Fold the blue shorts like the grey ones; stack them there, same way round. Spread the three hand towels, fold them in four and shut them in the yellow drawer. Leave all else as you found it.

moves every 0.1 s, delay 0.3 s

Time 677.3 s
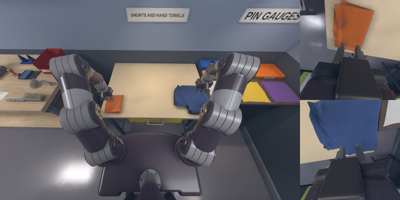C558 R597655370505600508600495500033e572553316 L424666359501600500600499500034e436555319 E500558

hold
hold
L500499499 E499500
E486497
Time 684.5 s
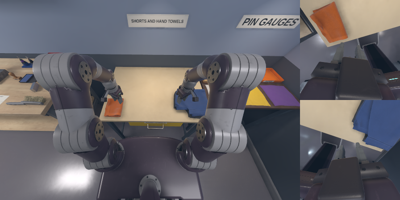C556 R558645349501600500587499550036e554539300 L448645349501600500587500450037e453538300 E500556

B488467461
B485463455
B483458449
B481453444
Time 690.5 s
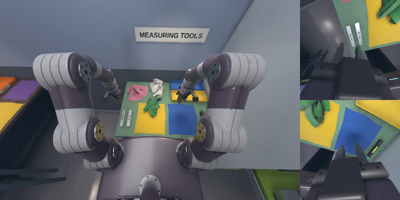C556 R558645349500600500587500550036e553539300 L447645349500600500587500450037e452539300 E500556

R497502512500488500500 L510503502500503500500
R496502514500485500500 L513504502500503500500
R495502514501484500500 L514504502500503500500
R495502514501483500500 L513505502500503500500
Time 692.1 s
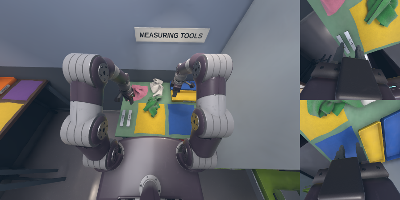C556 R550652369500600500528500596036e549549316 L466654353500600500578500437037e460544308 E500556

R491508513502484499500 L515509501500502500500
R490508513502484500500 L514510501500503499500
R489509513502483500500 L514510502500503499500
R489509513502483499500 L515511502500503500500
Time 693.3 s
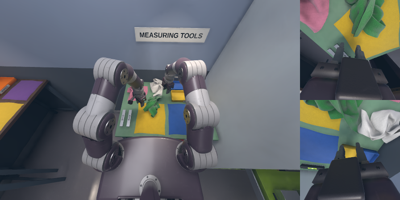C556 R537664387500600505457496590036e542564329 L485667356500600500569500428037e472554317 E500556

R495503503501495500500 L505504499
hold
L500499499
hold
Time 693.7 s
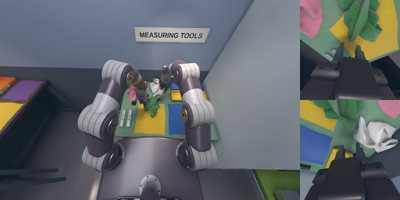C556 R533669391500600506440495580036e540569332 L490672356500600500567500426037e476558319 E500556

R500500499500499500500 L500500499500501500500
R500504499500496500500 L501503500
R499509499500493500496 L502507500500502500497
R498516499500488499500 L503512501501503500500
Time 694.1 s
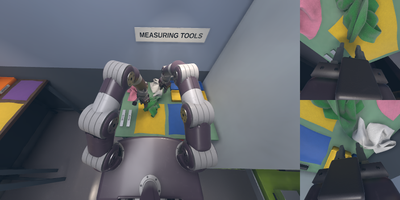C556 R532669392500600507439495579036e540570332 L490673357500600500567500426037e476558319 E500556

R498520499500485499495 L503516501501504500500
R498522500500484499500 L502518501500504500500
R498524499499484499500 L502519500500504500500
R498525499500490499500 L502520499
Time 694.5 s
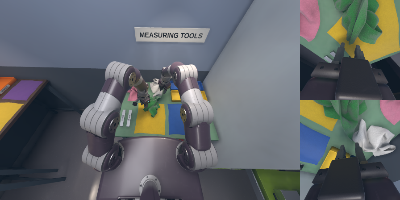C556 R532673392500600506431495572032e539572334 L491676357500600500565500424034e477560321 E500556

R498525499 L501521498
R498521499 L500519499
R499517499500500500500 L500515499
R500509499 L500507499
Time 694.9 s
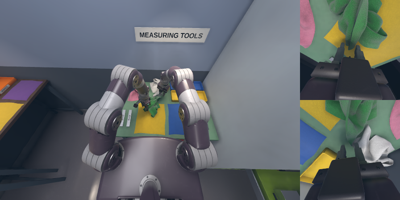C556 R531683392500600505418497557030e538580337 L492684357500600500561500421034e479567324 E500556

L500501499
hold
hold
hold
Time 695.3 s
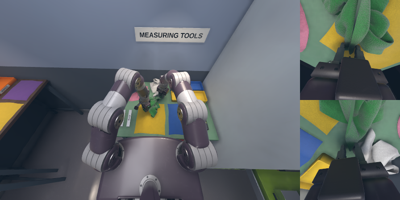C556 R531691392500600505417497556030e538586338 L492691357500600500561500421034e480571326 E500556

hold
hold
R499499498500500500494 L501501500500500500490
R498499497 L501502500500500499490
L500501500500500499504
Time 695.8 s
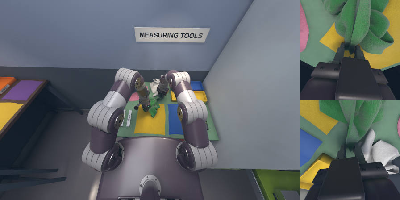C556 R531691392500600505418497556030e538586338 L492691357500600500561500421034e480571326 E500556

hold
hold
hold
hold
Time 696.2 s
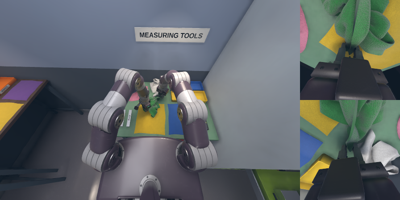C556 R530691391500600505418497556024e538585338 L492691357501600500561499421028e480572327 E500556

hold
R500499499500500500490 L500499499501500500490
R500499499500500500490 L500499499501500500490
R500499499500500500493 L500499499500500500490
R500499499500500500493 L500499499500500500490
L500500499500500500493
R500499499500500500495 L500500499500500500493
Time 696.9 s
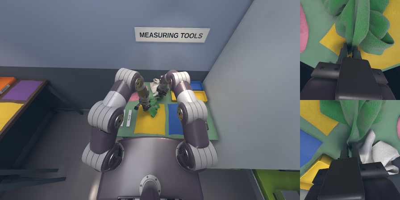C556 R530691391500600505418497556014e538585338 L493691357501600501561500421019e480572327 E500556

L500499499500500500494
L500499499500500500494
L500499499500500500494
hold
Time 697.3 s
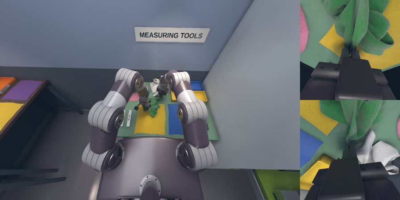C556 R530691391500600505418497556003e538585338 L493692357501600500561500420012e480572327 E500556

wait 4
L498498498500499501512
L497496497500499501513
L497495497
L497496497
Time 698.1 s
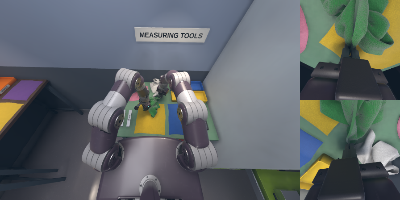C556 R530691391500600505418497556003e538585338 L493691357501600500561500420011e480572327 E500556

hold
L499499498
L499499499
hold
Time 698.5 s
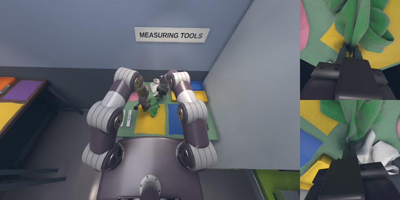C556 R530691391500600505418497556003e538585338 L491690356500600500561500421024e480571326 E500556

L500499499500500500495
L499498498
L499496497
L499497498499500500500
hold
L500499500500500500500
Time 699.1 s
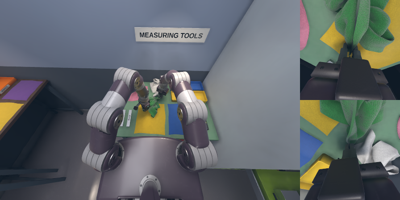C556 R530691391500600505418497556003e538585338 L491690356500600500561500421019e479570326 E500556

L500499499
hold
hold
hold
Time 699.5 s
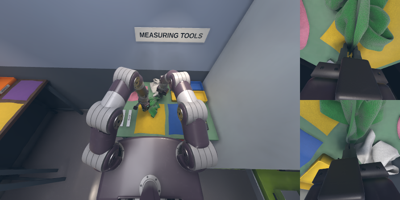C556 R530691391500600505418497556003e538585338 L491689356500600499561500421019e479570326 E500556

hold
L499499499500500500490
L499499499500500500490
L500499499500500500493
L500499499500500500493
L500499499500500500493
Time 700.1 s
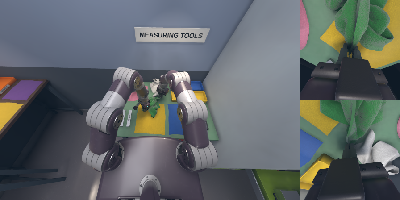C556 R530691391500600505418497556003e538585338 L491689356500600499561500421014e479570326 E500556

L500499499500500500495
L500499499500500500495
L500499499501500500495
hold
hold
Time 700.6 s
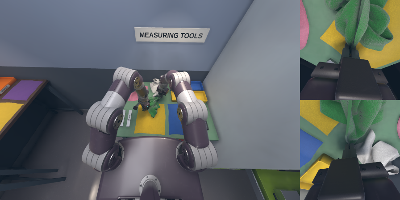C556 R530691391500600505418497556003e538585338 L491689356500600499561500421010e479570326 E500556

hold
R500491499 L500492500
R500483499 L500484500
R500474498501500500500 L500475499
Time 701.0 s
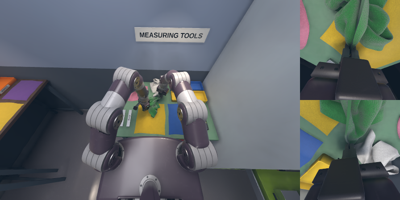C556 R530691391500600505418497556003e538585338 L491689356500600500561500421009e479569326 E500556

R500469498 L499471498
R499465499 L499468499
R500466498500501500500 L499468499
R500467497499502500500 L499468500499501500500
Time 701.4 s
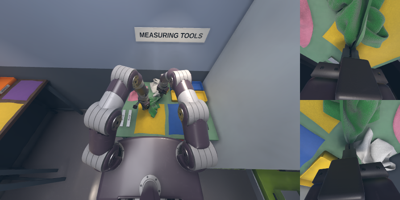C556 R531685391500600506418497556003e538581336 L491683356500600500561500421009e478565323 E500556

R501467496499502500500 L499468499499502500500
R501466494500502500500 L498469499500503500500
R501467493500502500500 L497470499
R501472494500502500500 L497474499500502500500
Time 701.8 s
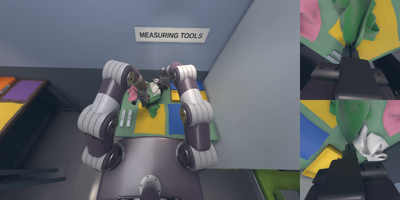C556 R531671391500600506418496558003e539571333 L491670356500600500560500420009e476556318 E500556

R501480495500502500500 L498481499
R500489497 L499489500
hold
R500499499
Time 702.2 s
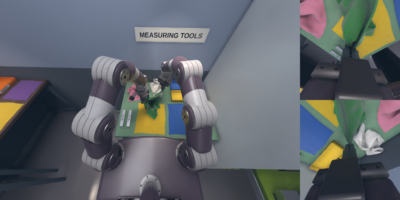C556 R531658389500600506420496560003e539562328 L490658356500600500558500418009e473549312 E500556

hold
hold
hold
hold
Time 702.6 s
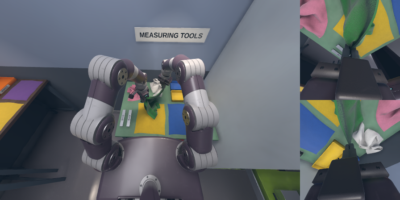C556 R531655388500600506420497560003e540561326 L490655356500600500557500418009e472548311 E500556

hold
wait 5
R501493497501504501500 L499493500501503500500
R503486494503508501500 L498486501502505500500
R504478491505511502500 L496478501504507501500
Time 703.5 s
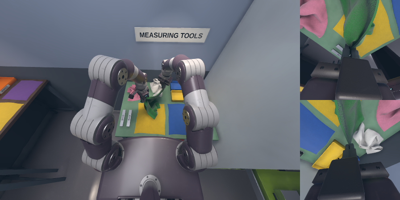C556 R531655388500600506420497560003e540560327 L490655356500600500557500418009e472548311 E500556

R505474489505513502500 L495474502505509501500
R505472488505515502500 L495473503505510501500
R505473487506515502500 L495473504504510501500
R504474487506515502500 L495474504504510501500
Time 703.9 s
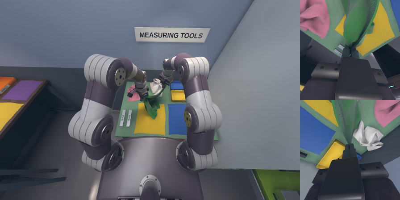C556 R532651386499599510427493568003e541555322 L489650357500600503552502415008e471545307 E500556

R504475487505515502500 L495475504505510501500
R503476486504515503500 L494476504505510501500
R503477485503515504500 L494477504506510502500
R502477485503516504500 L494478504506511503500
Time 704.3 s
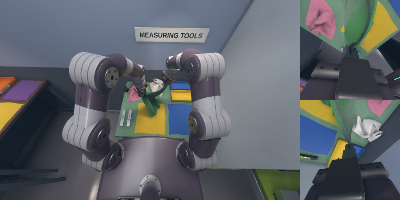C556 R534639382499598519443484581003e543546312 L487639359500600509539508408008e468540301 E500556

R502478485503516504500 L494479504506511503500
R501479484502515504500 L493479504506510502500
R501479483502515504500 L493479505506510502500
R501480482502515504500 L493480504506511503500
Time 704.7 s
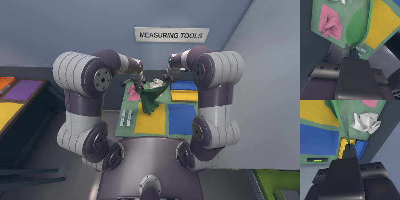C556 R535630376499597525463477590003e544539302 L484630361500599517524517404008e466536296 E500556

R501481482502515505500 L493480504506511503500
R500485485502513504500 L494484503505509502500
R500488488501510503500 L495488503504506502500
R500494493500506501500 L497494502503503501500
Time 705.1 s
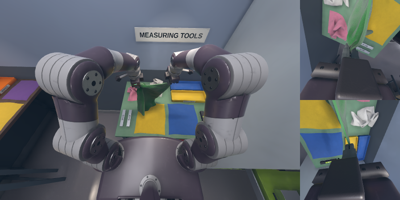C556 R536621369500596529485472595003e545534292 L482622364500597525509525404008e463533290 E500556

hold
L500499499
hold
hold
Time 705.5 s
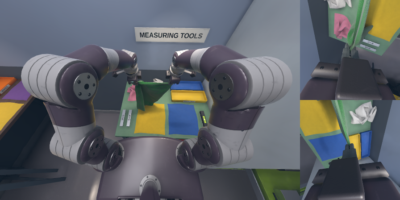C556 R536616365500595531501469595003e546532285 L480617365500595531499531405008e462532288 E500556

R500498499
R500495499e500495500 L500495499e500496501
R500488499e500488500 L500488499e500489501
R500481499e500480500 L500480499e500480501
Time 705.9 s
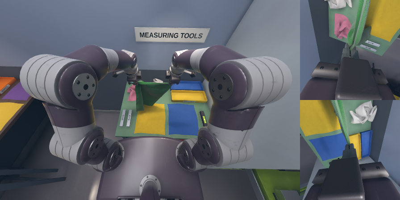C556 R536617365500595530501470595003e546532285 L480617365500595531499531405008e462532287 E500556

R500475498e500476499 L500474498e500476500
R500470498e501475498 L500470498e500475499
R500471499e501476498 L500471499e500476499
R500474499e500476499 L500474499e500477500
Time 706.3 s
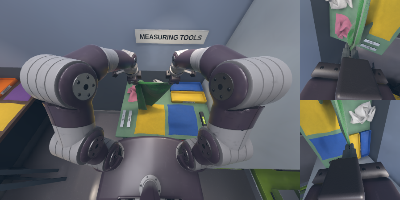C556 R536616365500595530501470595003e546532285 L480617365500595531500531405008e462532287 E500556

R500477499e500477500 L500477499e500478501
R500477499e500477500 L500477499e500478501
R500479499e500477501 L500479499e500478501
R500485499e500480502 L500485499e501480503
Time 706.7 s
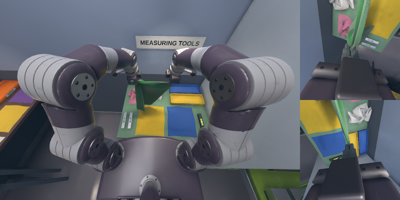C556 R536615365500595530501470595003e546532285 L480615365500595531500531405008e462532287 E500556

R500493499e500489501
hold
hold
hold
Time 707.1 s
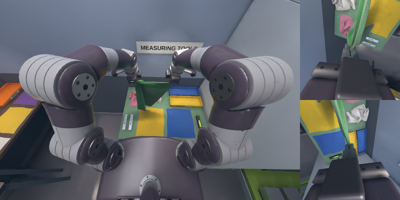C556 R536616365500595530501470595003e546532285 L480616365500595531500531405008e462532287 E500556

hold
L500498498
hold
hold
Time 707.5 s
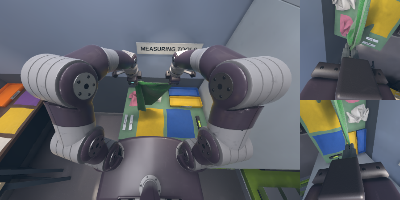C556 R536617365500595530501470595003e546532285 L480617365500595531500531405008e462532287 E500556

hold
hold
hold
hold
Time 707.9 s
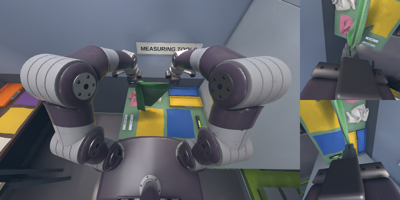C556 R536617365500595530501470595003e546532286 L480617365500595531500531405008e462532287 E500556

hold
hold
hold
hold
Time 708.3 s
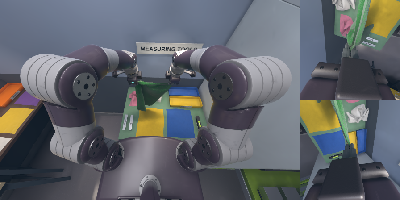C556 R536617365500595530501470595003e546532285 L480617365500595531500531405008e462532287 E500556

hold
hold
hold
hold
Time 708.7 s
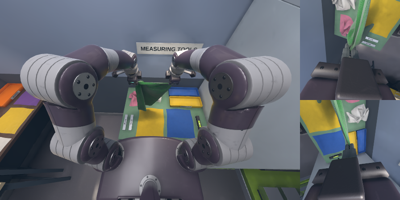C556 R536617365500595530501470595003e546532285 L480617365500595531500531405008e462532287 E500556

hold
hold
hold
hold
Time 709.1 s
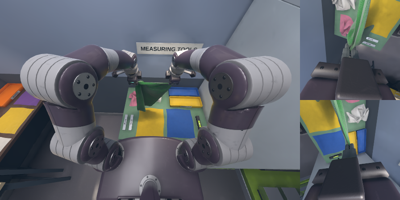C556 R536617365500595530501470595003e546532285 L480617365500595531500531405008e462532287 E500556

hold
hold
hold
hold
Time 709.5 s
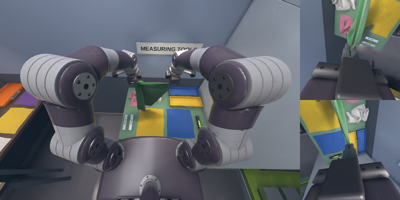C556 R536617365500595530501470595003e546532285 L480617365500595531500531405008e462532287 E500556

hold
hold
hold
hold
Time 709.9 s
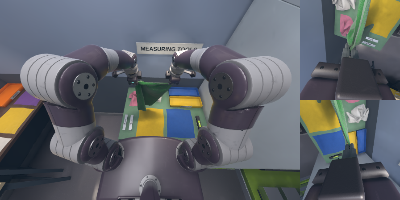C556 R536617365500595530501470595003e546532285 L480617365500595531500531405008e462532287 E500556

hold
hold
hold
hold
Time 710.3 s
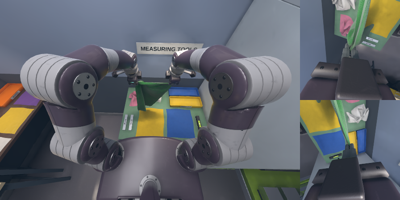C556 R536617365500595530501470595003e546532285 L480617365500595531500531405008e462532287 E500556

hold
hold
B498501501
B492504506
B482508513
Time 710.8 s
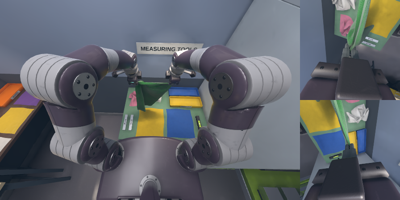C556 R536617365500595530501470595003e546532285 L480617365500595531500531405008e462532287 E500556

R498498496501500500500 B470512520
L496497494 B460516526
B453520531
R498498497 B446523536
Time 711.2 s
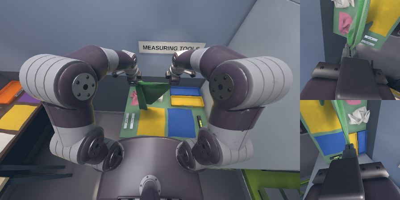C556 R536617364500595530501470595003e546532284 L479617364500595531499531405008e462532286 E500556

B441524539
B437525542
B436526543
B438525542
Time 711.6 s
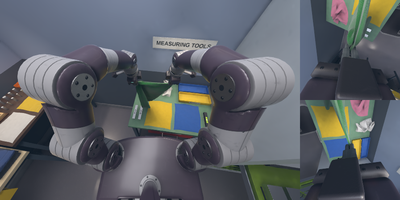C556 R536617364500595531501469595003e548532287 L480617365500595531499531405008e464532290 E500556

B440524540
B445523537
B450521534
B459517528
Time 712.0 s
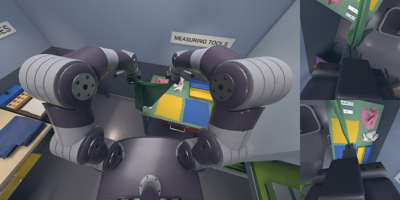C556 R536616365500595531501469595003e549532288 L480617365501595531499531405008e464532291 E500556

B467513522
B478509515
B488505508
B497504505
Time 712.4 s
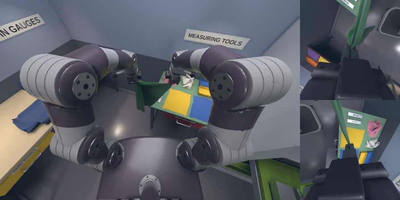C556 R536616365500595531501469595003e548532288 L480617366501595531499531405008e464532290 E500556

B502506509
B503512518
B503519528
B504526537
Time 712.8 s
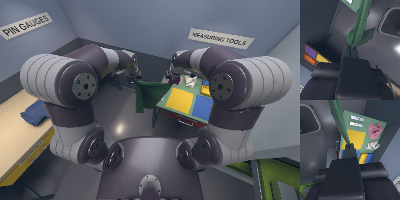C556 R536617365500595531501469595003e546532286 L479617366500595531499531405007e462532288 E500556

B505533546
B505538554
B505542561
B506546567
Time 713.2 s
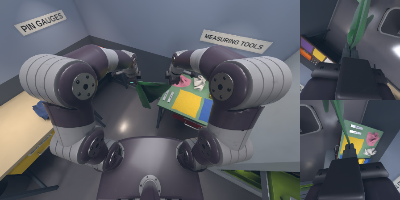C556 R535617365500595531501469595003e547532284 L479617365500595531499531405007e463532288 E500556

B507551573
B506553576
B506556581
B506558584
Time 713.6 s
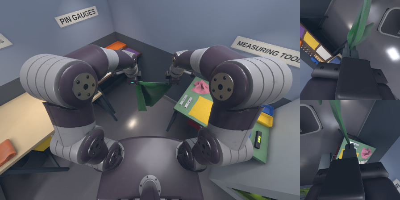C556 R536617365500595531501469595003e549532283 L479617365500595531499531405007e464532287 E500556

B507559585
B506559585
B506558584
B506555580
